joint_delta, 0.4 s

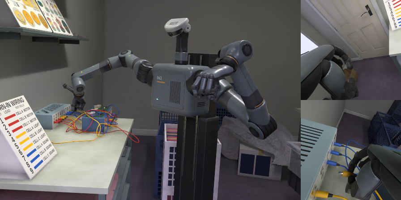R joints 91 126 -124 88 -110 71 -41, 256 -734 888, 25 -22 -94, -84 -54 -9, 0, tips 16 34 107, 25 54 109, 6 45 64, -14 43 57. L joints -7 56 56 136 81 -99 13, 392 440 1146, 20 -2 -98, -97 11 -20, 10, tips 18 -28 107, 26 -65 109, 6 -44 75, -13 -40 67. Torso joints 618. Base. Camera 1236 1110 1307, -66 -74 -16, -75 66 4

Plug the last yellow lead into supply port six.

R487479468492515447510500t504513493i499488492m500500500r500500500 L500499500500500500499501t500500499i500499500m500500500r500499500 B500500500
